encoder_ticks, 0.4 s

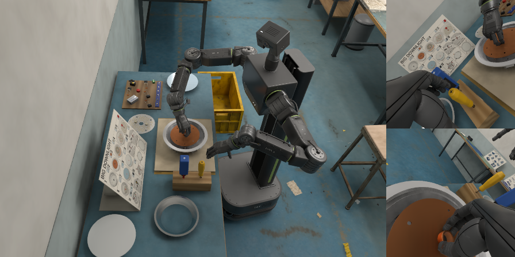R joints 86 21 -99 82 118 -54 -55, 494 36 87, -1 0 -100, -24 97 0, 16, tips 13 24 104, 19 52 105, 4 53 106, -9 36 47, -18 35 43. L joints 134 94 -119 126 91 -67 10, 419 333 237, 0 0 -100, -91 42 0, 81, tips 13 10 103, 18 -89 104, 3 -90 105, -11 -90 102, -24 -88 86. Torso joints 700. Base. Camera 847 1167 1410, -22 -64 -74, -96 28 5
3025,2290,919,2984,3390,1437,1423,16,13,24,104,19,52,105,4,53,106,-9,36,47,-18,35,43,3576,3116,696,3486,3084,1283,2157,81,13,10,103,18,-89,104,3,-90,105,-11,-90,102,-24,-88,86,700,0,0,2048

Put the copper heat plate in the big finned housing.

3021,2287,920,2976,3396,1432,1401,1,14,46,96,18,41,102,5,43,101,-9,36,47,-18,34,44,3577,3116,696,3486,3085,1282,2156,81,13,10,103,18,-89,104,3,-90,105,-11,-90,102,-24,-88,86,700,0,0,2048
